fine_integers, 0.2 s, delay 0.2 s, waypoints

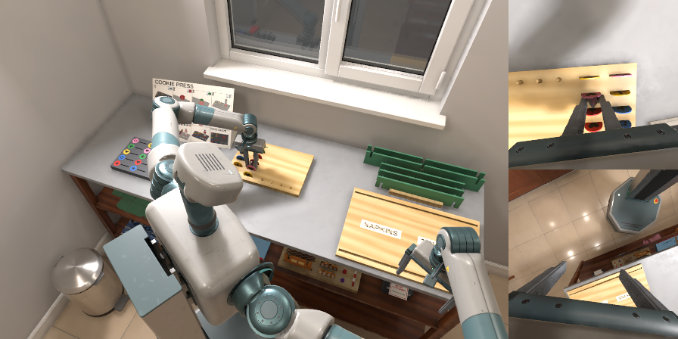R 469 -393 333, 0 0 -100, 0 100 0, 128. L 518 473 37, 0 0 -100, -58 82 0, 30. Base. Camera -101 -451 1330, 36 53 -77, 80 -60 -4
46928,-39311,33325,3,-31397,-9,12800,51809,47302,3708,-9486,29925,6,3024,0,0,0

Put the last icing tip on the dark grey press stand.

46965,-39298,33316,8,-31406,-3,12800,50476,48276,6992,-9681,29930,-42,24,-7,-30,2
